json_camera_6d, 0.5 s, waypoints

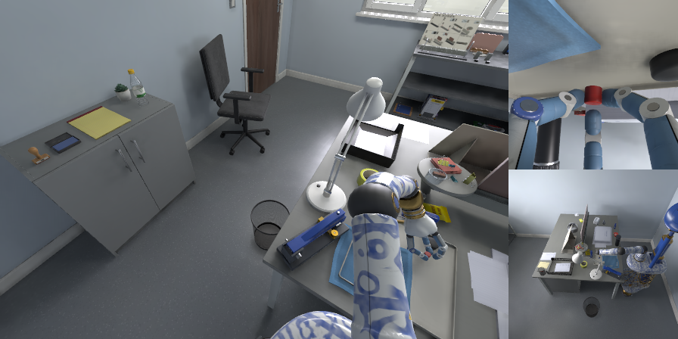R 583 281 716, 42 90 10, 91 -41 -10, 16, tips 0 -18 146, 15 8 146, -12 7 144. Base. Head 31 46. Camera 764, 0 -70 -72
{"arm": {"position": [0.583, 0.281, 0.716], "rotation": [0.047, -0.130, 0.990, 0.908, -0.407, -0.097], "gripper": 0.016, "thumb": [0.000, -0.018, 0.146], "index": [0.015, 0.008, 0.146], "middle": [-0.012, 0.007, 0.144]}, "base": [0.000, 0.000, 0.000], "head": [0.550, 0.799]}

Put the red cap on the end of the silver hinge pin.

{"arm": {"position": [0.583, 0.273, 0.707], "rotation": [0.048, -0.129, 0.990, 0.909, -0.406, -0.097], "gripper": 0.000, "thumb": [0.000, -0.012, 0.144], "index": [0.009, 0.002, 0.143], "middle": [-0.009, 0.005, 0.143]}, "base": [0.000, 0.000, 0.000], "head": [0.549, 0.799]}
